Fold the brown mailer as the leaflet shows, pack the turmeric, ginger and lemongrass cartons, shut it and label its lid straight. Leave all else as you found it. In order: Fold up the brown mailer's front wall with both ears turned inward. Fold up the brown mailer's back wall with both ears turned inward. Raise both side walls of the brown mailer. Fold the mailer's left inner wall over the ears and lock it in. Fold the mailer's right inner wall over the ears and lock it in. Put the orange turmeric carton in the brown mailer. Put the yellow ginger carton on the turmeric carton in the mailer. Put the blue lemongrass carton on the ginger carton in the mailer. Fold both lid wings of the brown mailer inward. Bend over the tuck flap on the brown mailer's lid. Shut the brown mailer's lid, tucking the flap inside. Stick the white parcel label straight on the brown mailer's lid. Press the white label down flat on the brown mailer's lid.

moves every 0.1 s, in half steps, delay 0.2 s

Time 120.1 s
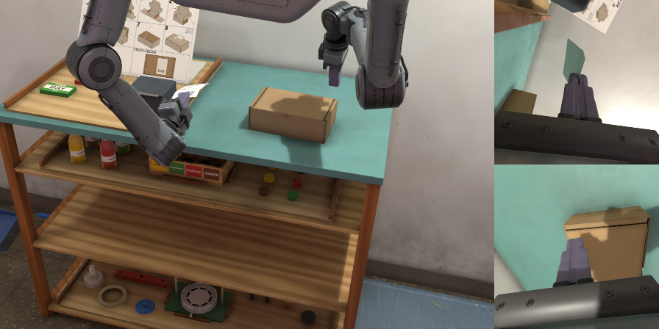C533 R567681629508597523467524409000e574634531 L465689623523485596471405492000e425629538

L626498492522534507500
L625496493515526512500
L619496495505514515500
L617494495496500518500
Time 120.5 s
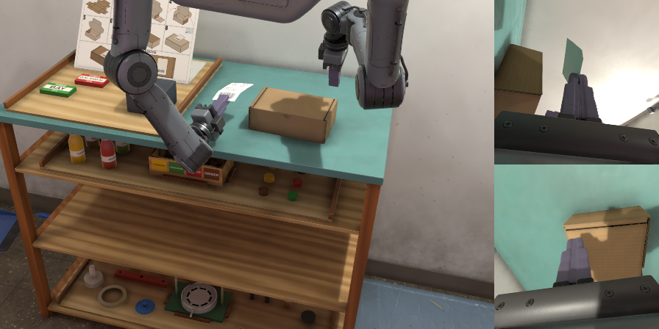C533 R567681629508597523467524409000e574634531 L494689622546470583469406484000e442635546

L614492494488488521500
L611492496481476524500
L607490497477470525500
L592492496477472521500
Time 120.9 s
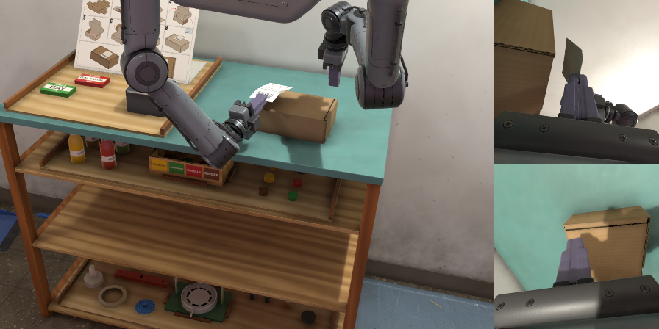C533 R567681629508597523467524409000e574634531 L520687621551478583482403485000e448636551

L569494497482478517500
L534496501491488510500
L509498501
hold
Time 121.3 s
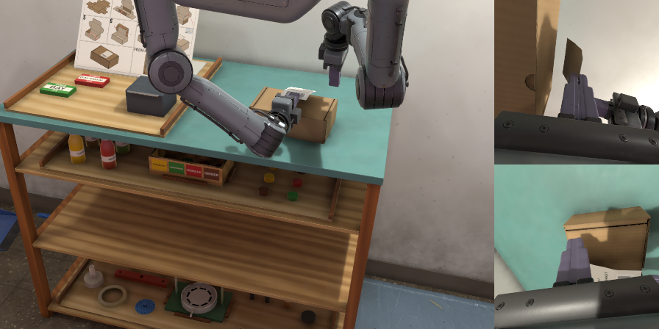C533 R567681629508597523467524409000e574634531 L541685620535499594499400499000e463634547

hold
R479502514 L499514498492500503500
R453506529 L499528496485500505500
R430510543 L499534498477502508500
